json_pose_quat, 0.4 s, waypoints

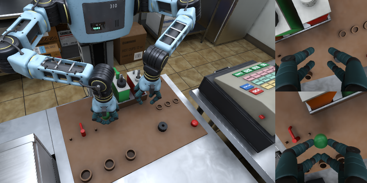R 507 -154 116, 2 0 -100, 35 94 0, 26, tips 18 -22 130, 19 20 131, -19 6 127, -19 -7 126. L 497 31 141, -3 -1 -100, 37 93 -2, 31, tips 19 24 131, 19 -23 131, -19 -23 131, -19 23 131. Base. Camera 862 -257 703, -55 36 -75, 46 88 9
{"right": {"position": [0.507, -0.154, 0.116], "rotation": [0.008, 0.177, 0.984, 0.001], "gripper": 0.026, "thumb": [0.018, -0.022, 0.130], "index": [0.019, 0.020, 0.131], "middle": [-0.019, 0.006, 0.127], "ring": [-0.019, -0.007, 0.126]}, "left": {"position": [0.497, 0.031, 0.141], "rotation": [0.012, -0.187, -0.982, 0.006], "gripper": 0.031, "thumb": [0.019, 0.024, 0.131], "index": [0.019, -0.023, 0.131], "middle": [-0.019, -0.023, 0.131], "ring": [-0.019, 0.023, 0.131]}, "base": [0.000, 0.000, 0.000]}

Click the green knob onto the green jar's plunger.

{"right": {"position": [0.436, -0.061, 0.222], "rotation": [0.002, 0.023, 1.000, 0.001], "gripper": 0.010, "thumb": [0.018, -0.011, 0.127], "index": [0.019, 0.002, 0.124], "middle": [-0.019, 0.003, 0.125], "ring": [-0.019, -0.003, 0.125]}, "left": {"position": [0.597, 0.079, 0.072], "rotation": [0.004, -0.261, -0.965, 0.004], "gripper": 0.040, "thumb": [0.019, 0.028, 0.131], "index": [0.019, -0.028, 0.131], "middle": [-0.019, -0.028, 0.131], "ring": [-0.019, 0.028, 0.131]}}
